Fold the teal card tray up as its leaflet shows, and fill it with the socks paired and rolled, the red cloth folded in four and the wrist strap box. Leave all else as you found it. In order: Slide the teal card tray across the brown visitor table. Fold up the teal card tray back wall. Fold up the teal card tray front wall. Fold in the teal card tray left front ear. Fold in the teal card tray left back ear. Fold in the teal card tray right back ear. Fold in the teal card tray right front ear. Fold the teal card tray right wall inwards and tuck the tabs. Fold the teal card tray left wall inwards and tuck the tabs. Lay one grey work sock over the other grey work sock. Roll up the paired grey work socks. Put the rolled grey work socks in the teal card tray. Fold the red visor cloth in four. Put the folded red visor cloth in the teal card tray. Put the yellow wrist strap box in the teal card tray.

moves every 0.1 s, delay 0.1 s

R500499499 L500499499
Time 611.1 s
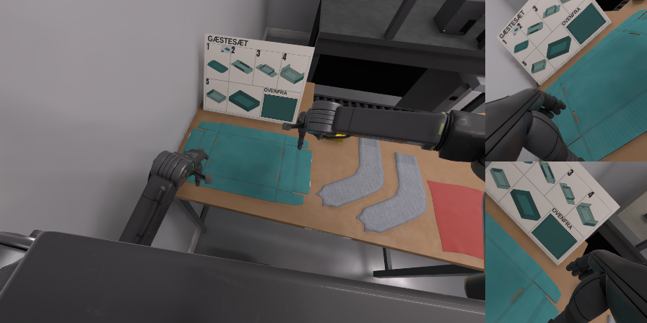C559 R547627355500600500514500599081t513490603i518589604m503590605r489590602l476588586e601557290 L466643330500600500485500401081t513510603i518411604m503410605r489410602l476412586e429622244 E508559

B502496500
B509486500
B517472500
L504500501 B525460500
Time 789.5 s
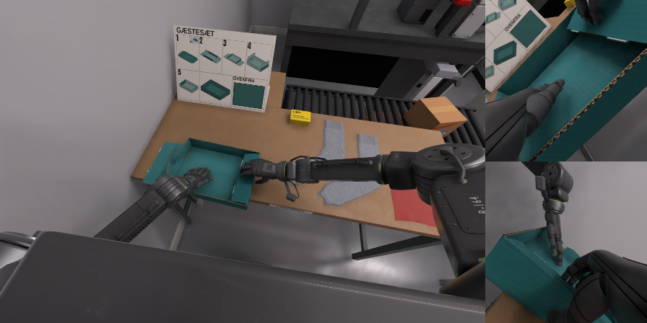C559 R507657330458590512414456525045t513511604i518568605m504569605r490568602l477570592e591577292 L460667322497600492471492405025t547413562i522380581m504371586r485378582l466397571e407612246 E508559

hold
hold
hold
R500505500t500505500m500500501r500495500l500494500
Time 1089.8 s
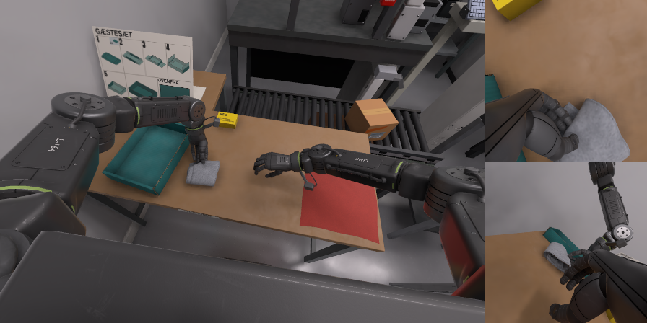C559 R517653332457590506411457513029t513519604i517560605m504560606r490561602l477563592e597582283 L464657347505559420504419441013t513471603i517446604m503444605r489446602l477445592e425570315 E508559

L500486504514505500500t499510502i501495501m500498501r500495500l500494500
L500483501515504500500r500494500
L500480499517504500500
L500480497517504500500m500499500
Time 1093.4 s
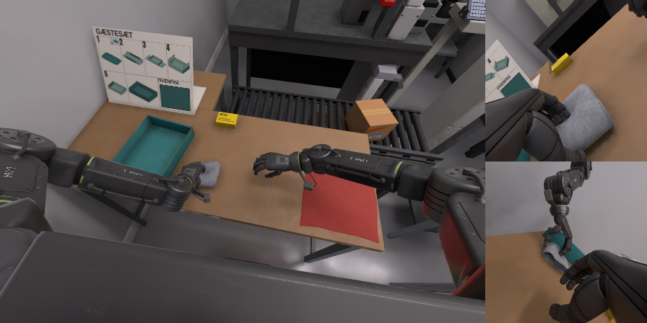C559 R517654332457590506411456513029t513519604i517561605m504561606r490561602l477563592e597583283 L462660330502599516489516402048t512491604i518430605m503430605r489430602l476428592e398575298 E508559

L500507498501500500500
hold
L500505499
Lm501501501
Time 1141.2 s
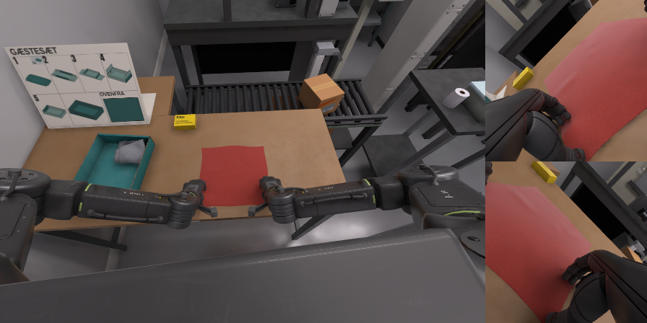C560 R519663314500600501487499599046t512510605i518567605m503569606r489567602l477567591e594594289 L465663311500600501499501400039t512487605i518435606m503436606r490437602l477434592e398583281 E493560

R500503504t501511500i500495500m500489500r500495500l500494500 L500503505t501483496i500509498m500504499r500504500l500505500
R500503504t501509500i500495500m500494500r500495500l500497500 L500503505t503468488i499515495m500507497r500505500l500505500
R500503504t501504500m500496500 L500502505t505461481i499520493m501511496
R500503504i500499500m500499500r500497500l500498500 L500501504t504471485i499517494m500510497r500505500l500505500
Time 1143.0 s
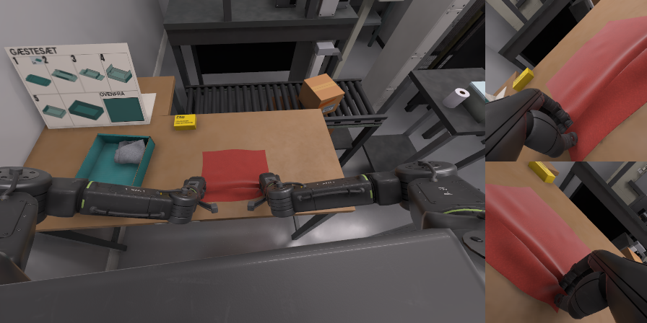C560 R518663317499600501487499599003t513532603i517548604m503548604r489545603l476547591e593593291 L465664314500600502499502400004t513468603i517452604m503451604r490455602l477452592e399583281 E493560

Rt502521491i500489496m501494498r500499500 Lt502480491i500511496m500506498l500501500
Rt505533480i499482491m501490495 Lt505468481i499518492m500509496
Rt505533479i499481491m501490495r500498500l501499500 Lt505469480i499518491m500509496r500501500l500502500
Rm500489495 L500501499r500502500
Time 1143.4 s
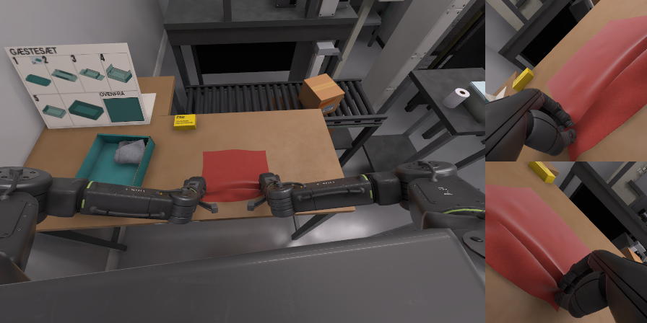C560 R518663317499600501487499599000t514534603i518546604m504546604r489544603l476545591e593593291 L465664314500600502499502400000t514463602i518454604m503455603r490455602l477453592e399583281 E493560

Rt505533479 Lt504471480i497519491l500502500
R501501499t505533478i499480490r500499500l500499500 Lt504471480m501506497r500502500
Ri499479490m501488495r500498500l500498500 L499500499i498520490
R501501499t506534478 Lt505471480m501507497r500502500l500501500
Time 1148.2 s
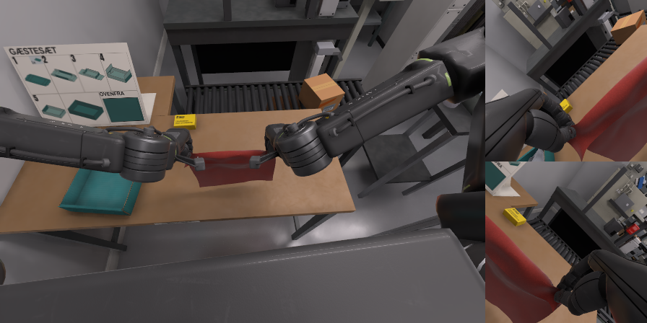C561 R518608323499600507487493599000t515535603i518546605m507545605r489539603l477541592e588533312 L464609320500600507500507400000t514461602i518453605m507457604r490460602l477458592e393542287 E493560

hold
hold
hold
hold
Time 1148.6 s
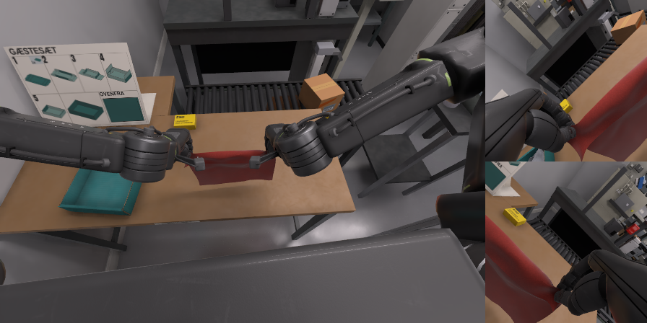C561 R518608323499600507487493599000t515535603i518546605m507545605r489539603l477541592e588533312 L464609320500600507500507400000t514461602i518453605m507457604r490460602l477458592e393542287 E493560

hold
R500502499 L500501499
R500505499 L500503499e502496502
R500510498 L500505498e503494503
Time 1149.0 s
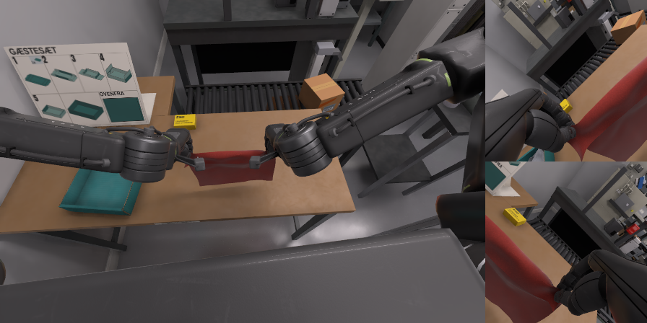C560 R518608323499600507487493599000t515535603i518546605m507545605r489539603l477541592e588534312 L464609320500600507500507400000t514461602i518453605m507457604r490460602l477458592e393542287 E493560

R500514498 L501506498e503494504
R500517497 L501507498e504498504
R500518497 L500508499e502500503
R500518497 L500509498
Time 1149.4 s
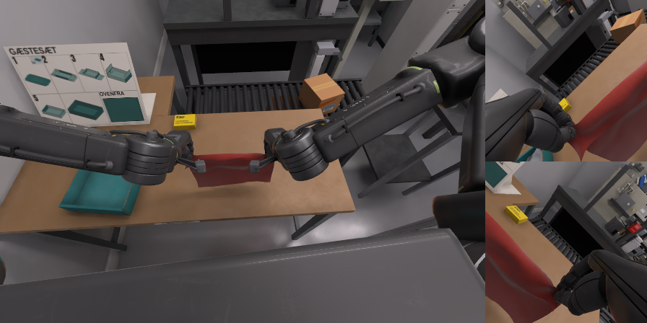C561 R518613322499600507487493599000t515535603i518546605m507545605r489539603l477541592e587536313 L465611320500600507500507400000t514461602i518453605m507457604r490460602l477458592e394541288 E493560

R500518497 L500509498
R500515498 L500507498
R500512498 L500505499
L500503499
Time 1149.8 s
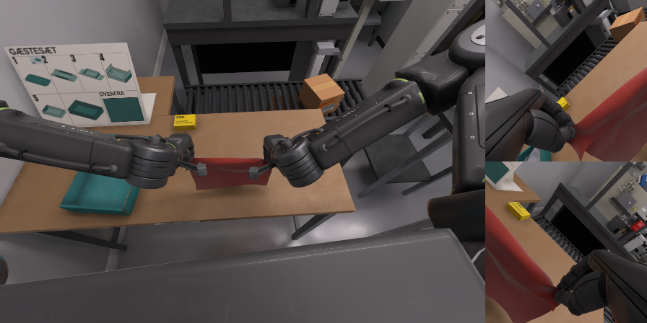C561 R518618322499600507487493599000t515535603i518546605m507545605r489539603l477541592e586540314 L465613320500600507500507400000t514461602i518453605m507457604r490460602l477458592e394542289 E493560

hold
hold
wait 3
R500501501 L500501501
R500502503 L500502503
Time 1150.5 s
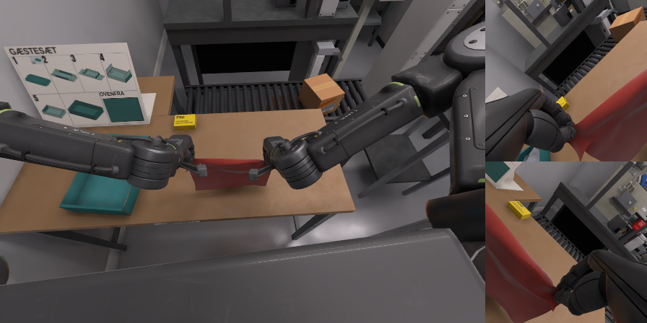C561 R518619322499600507487493599000t515535603i518546605m507545605r489539603l477541592e586542314 L465614320500600507500507400000t514461602i518453605m507457604r490460602l477458592e394543289 E493560

R500504506 L500505506
R500505509 L500506508
R500507511 L500508510
R500508512499500499500 L500509511
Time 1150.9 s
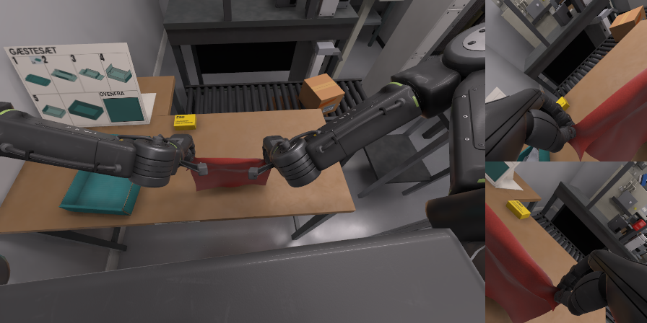C560 R518620323499600507487493599000t515535603i518546605m507545605r489539603l477541592e586542314 L465615321500600507500507400000t514461602i518453605m507457604r490460602l477458592e395544289 E493560

R500509512e497499502 L500510511
R500509512 L499510512
R500510513 L499510512499501499500
R500510513 L499511512
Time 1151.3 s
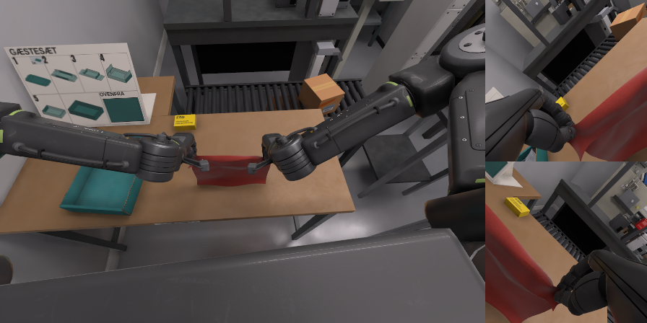C561 R518623327500600506487494599000t515535603i518546605m507545605r489539603l477541592e585543315 L464619325500600507500507400000t514461602i518453605m507457604r490460602l477458592e396546290 E493560

R500511513499500500500 L500511513
R499511513 L500512513499500500500
R499512513 L500512513
R499513513 L499513513
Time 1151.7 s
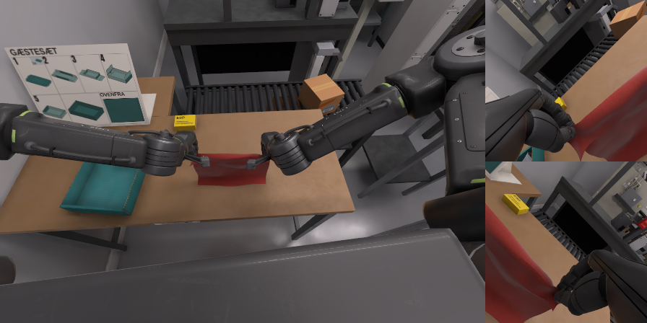C561 R518627331500600505487495599000t515535603i518546605m507545605r489539603l477541592e585545315 L464622328500600506499506400000t514461602i518453605m507457604r490460602l477458592e396547291 E493560

R500513513 L499513513e508505506
R500514513 L499514514500500500500
R500514513499500500500 L499514514
R499514513e501516499 L499514514
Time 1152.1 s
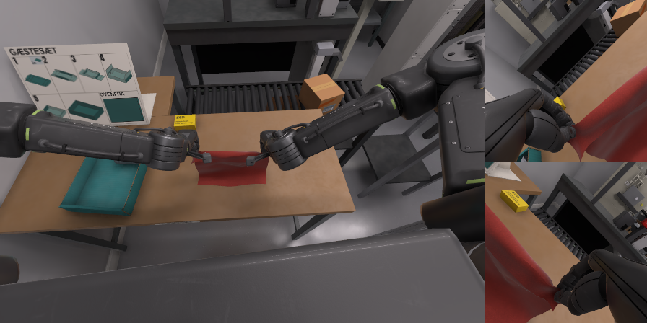C561 R517631336500600505487495599000t515535603i518546605m507545605r489539603l477541592e584547315 L464626333500600505499505400000t514461602i518453605m507457604r490460602l477458592e398548292 E493560

R499514513e503519498 L499514513
R500514513e502519498 L499514514500500500500
R500514513e501519498 L500515514499500500500
R500514513e499515499 L500514513
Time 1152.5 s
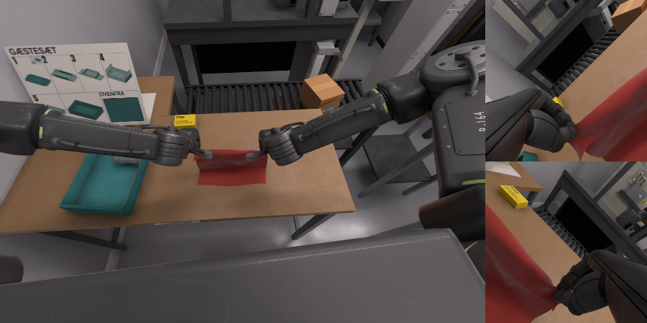C561 R517635340500600503487497599000t515535603i518546605m507545605r489539603l477541592e584551315 L464631338500600504499504400000t514461602i518453605m507457604r490460602l477458592e400550293 E493560

R500512511e499513499 L500512511
R500509509 L500509508
R500505505500500500500 L500506505
hold
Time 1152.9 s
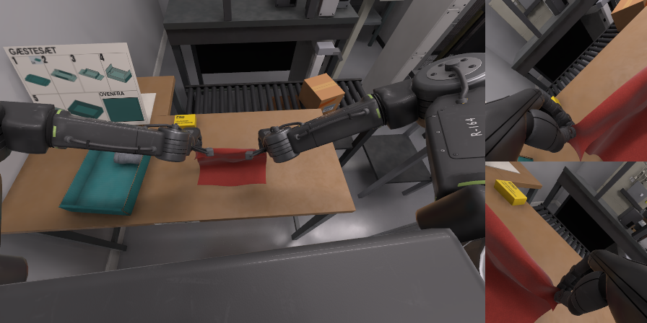C561 R517639344500600503487497599000t515535603i518546605m507545605r489539603l477541592e584555314 L464635341500600503499503400000t514461602i518453605m507457604r490460602l477458592e402552295 E493560

hold
hold
hold
R500502501 L500501501
R500504503499500500500 L500504504499500500500
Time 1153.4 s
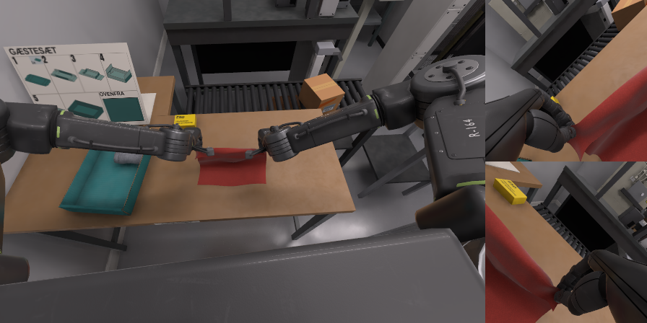C561 R517640345500600503487497599000t515535603i518546605m507545605r489539603l477541592e584556315 L464636342500600503499503400000t514461602i518453605m507457604r490460602l477458592e402553295 E493560

R500507507498500500500 L500507508498500500500
R500509509497500500500 L499510511497500500500
R500511511497500500500 L500512513497500500500
R500512511497500500500 L499514514496500500500
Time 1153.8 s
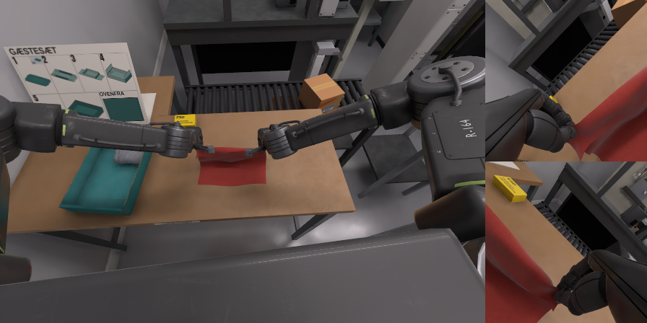C561 R517642347500600501487499599000t515535603i518546605m507545605r489539603l477541592e583556315 L464638345500600501499501400000t514461602i518453605m507457604r490460602l477458592e404554296 E493560

R500513511497500500500 L499514514
R500513511497500499500 L500514514496500500500
R499513512497500499500 L500514514497500500500
R499512512497500499500 L500513514496500500500
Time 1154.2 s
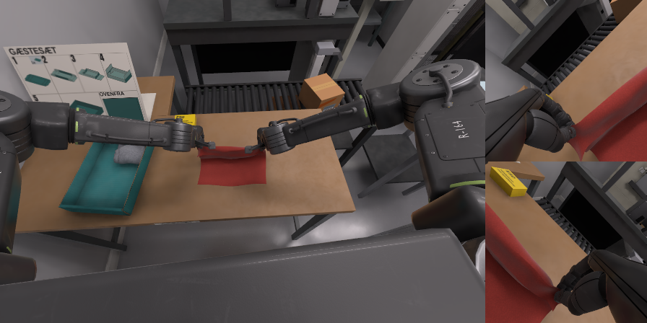C561 R517646350500600498487502599000t515535603i518546605m507545605r489539603l477541592e581558315 L463642349500600498499498400000t514461602i518453605m507457604r490460602l477458592e407556297 E493560

R500513511496500499500 L499513510494500500500
R500513509495500500500 L499513504492500500500
R499511503492500499500 L499510497490500500500r500501500
R499508496489500499500e495505501 L499508491489500500500
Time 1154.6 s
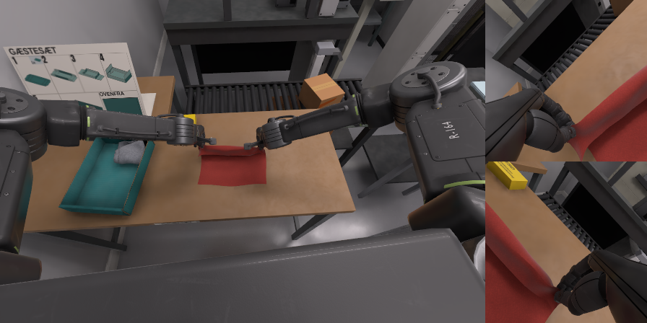C561 R517650353501600494486506599000t515535603i518546605m507545605r489539603l477541592e578560316 L463646352500600492499492400000t514461602i518453605m507457604r490460602l477458592e410557299 E493560

R499505491488500498500 L499506487489500500500
R498504487487500498500 L499505484489500500500e502503501
R499503486489500499500 L499505484490500500500e498505498
R498503485490500499500 L499506483491500500500e498505498
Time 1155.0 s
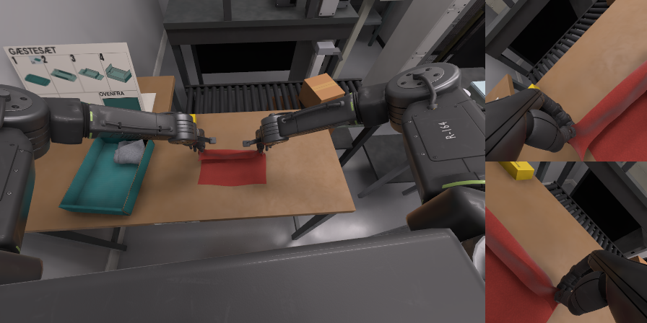C561 R516652351503598481487520597000t515535603i518546605m507545605r489539603l477541592e577560317 L463649348500598479499479402000t514461602i518453606m507457604r490461602l477458592e411557300 E493560

R499503485491500499500i498477488 L499506484492500500500
R499503485492500499500 L500506484493500500500
R500504485493500499500 L500506484494500500500
R500504485494500499500 L500507483494500500500
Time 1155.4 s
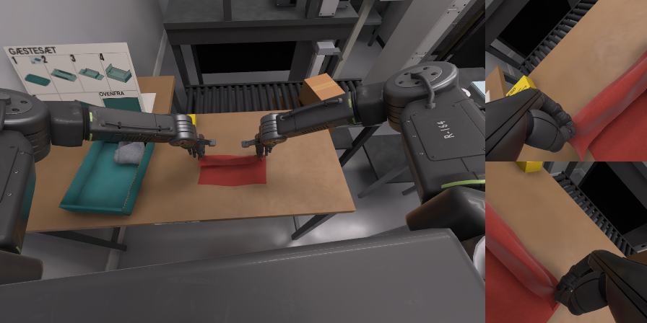C561 R516653347504596472487528595000t515535603i518546606m507545606r489539603l477541592e576560317 L463651344500596472499472404000t514461602i518453606m507457604r490461602l477458592e411558299 E493560

R500504485494500499500 L499507483494500500500
R500503486494500499500 L499507484494500500500
R500503487494500499500 L499506486495500500500
R500502490 L500504489496500500500
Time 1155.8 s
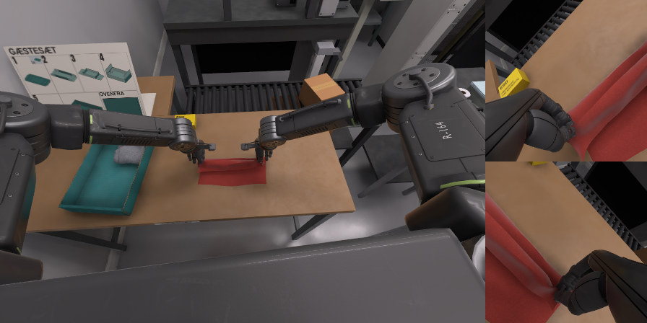C561 R516655342505594466487535593000t515535603i518546606m507545606r489539603l477541592e576561317 L463653339500594465499465406000t514461602i518453606m507457604r490461602l477458592e410559299 E493560

R500502493 L500502492
hold
R500500497499500500500
Li498524488
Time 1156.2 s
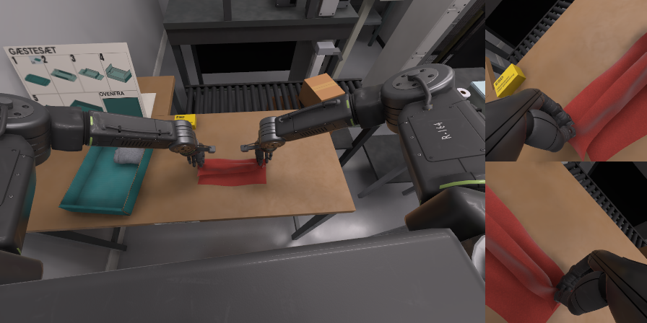C561 R516655340505593463488537592000t515535603i518546606m507545606r489539603l477541592e576561317 L463654336500593463499463407000t514460602i518453606m507457604r490461602l477458592e410560299 E493560

L500500499
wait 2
Ll500501500
R500500499501500500500
R500501500503501500500 L500501499503500500500
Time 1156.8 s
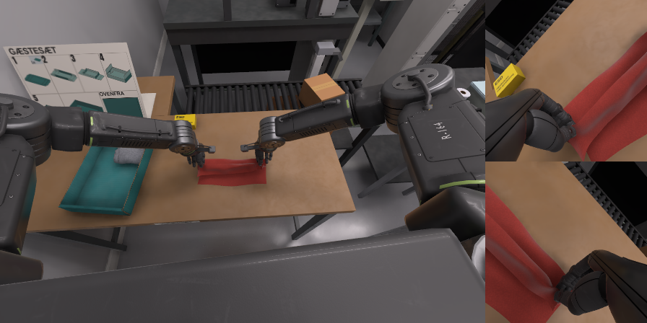C561 R516655340505592462488538592000t515535603i518546606m507545606r489539603l477541592e576561317 L463654336500593463499463407000t515461602i519453606m507457604r490461602l477458592e410560299 E493560

R500503500506502500500 L500503500505500500500
R501505500510503501500 L500506501509499500500
R501507501513504501500 L500508501512499500500
R501507501515505502500e501511497 L500510501514499500500t504469478
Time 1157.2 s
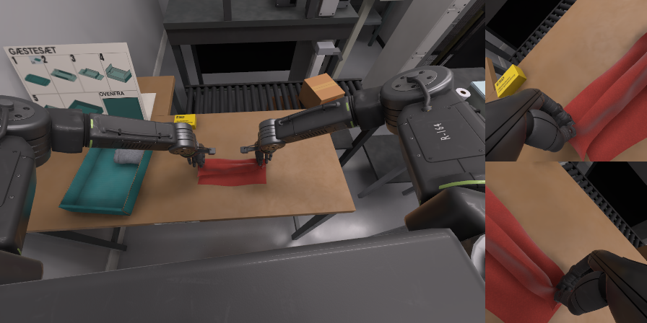C561 R516656341505594465489535593000t515535603i518546606m507545606r489539603l477541592e576562317 L463655337500594465499465406000t515461602i519453606m507457604r490461602l477459592e410561298 E493560

R500508501515504502500 L500510501514499500500
R500508501514503502500 L499510502514499500500
R500507501513502501500 L499509501513499500500e498514495
R500507501512501501500 L499508502513500500500e498512495
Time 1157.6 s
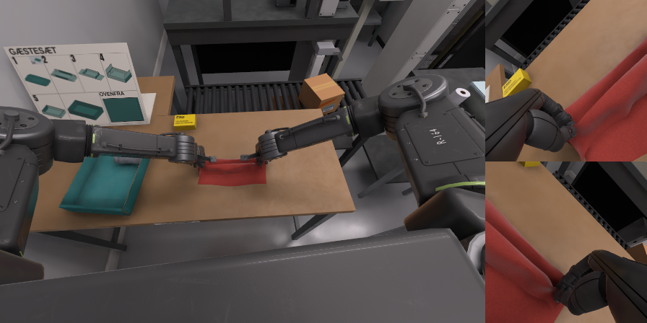C561 R516659342502598479492521598000t515535603i518546606m507545606r489539603l477541592e577566316 L463658338500598478501478402000t515461602i519453606m507457604r490461602l477459592e408565296 E493560

R500506500511501501500 L500508501512500500500
R500506500510500501500 L500507501511500500500
R500505499509500501500 L501507500510500500500
R500505499507500501500 L500505500508500500500
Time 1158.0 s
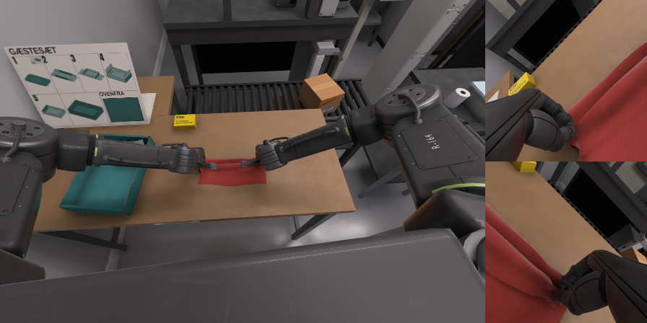C561 R516661343501600491494509599000t515535603i518546606m507545606r489539603l477541592e577569314 L462661339500600491501491400000t515461602i519453606m507457604r490461602l477459592e408569295 E493560

R500505499506500500500 L500505499507500500500
L500503499
R500503499503500500500 L500503498504500500500
hold
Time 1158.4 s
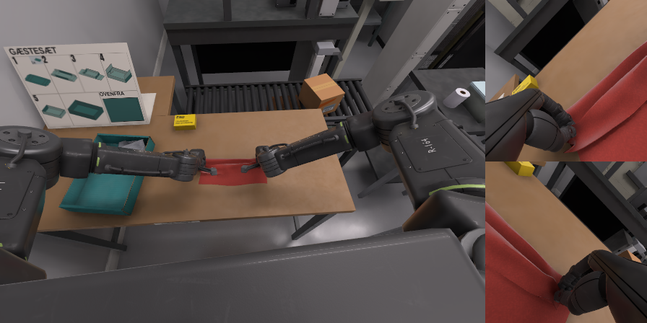C561 R516662343500600499494501600000t515535603i518546605m507545606r489539603l477541592e577572314 L462663340500600499501499400000t515461602i519453606m507457604r490461602l477459592e407572293 E493560

hold
hold
hold
R501502498 L500501498t504469479
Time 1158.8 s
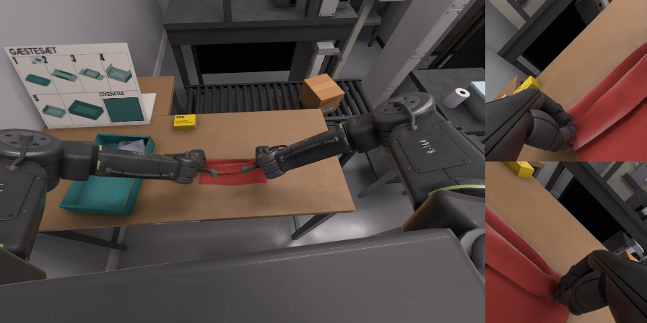C560 R516663343500600501494499600000t515535603i518546605m508545606r489539603l477541592e577572314 L462663340500600502501502400000t515461602i519453606m507457604r490461602l477459592e407573293 E493560

R501501496t502528483i498484492m497490494r499504501l498504502 L500501497t502475485i498518491m497507496r499496500l499496501
R501501495t499504497i499503499m497505499r498519502l497515503 L500501495t499497497i499502497m497496499r499487501l498487501
R501501494t498478501i500518500m498522500r498530501l499528501 L500501495t498519502i500488499m498485501r499479501l499480501
R500501494t498470501i499522500m498525499r500528499l502528499 L500500494t498525503i500484500m499485501r500480500l501483500
R500500494t498468501i500525500m498523499r501517498 L500500494t498528503i500483500m499483501r501487499l501489499
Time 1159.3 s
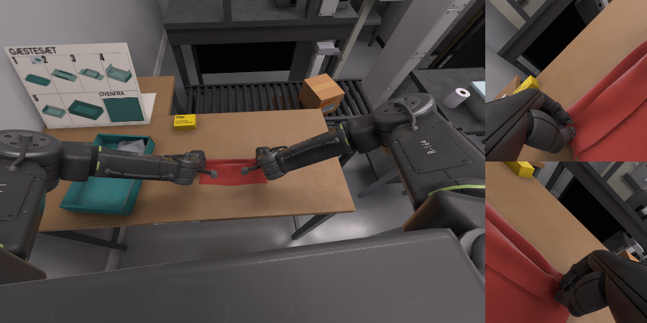C561 R516663342500600501494499600004t514534602i518550605m505551605r487555605l474555595e577573313 L462663339500600502501502400000t514462601i518450605m504452604r489449603l475448593e407573293 E493560

R500500494t499484500i500514500m497517499r502508498l502509498 L500500494t499521501i500487500r501494499l501493499
R500500495i500506500m498512499 L500500494t500515499i500496500m500495500l501495499
R501499495t500501500m498507499 L500500494t500510499i500501500
R501499495t500501500m500499500 L500500494t500506499i500503500
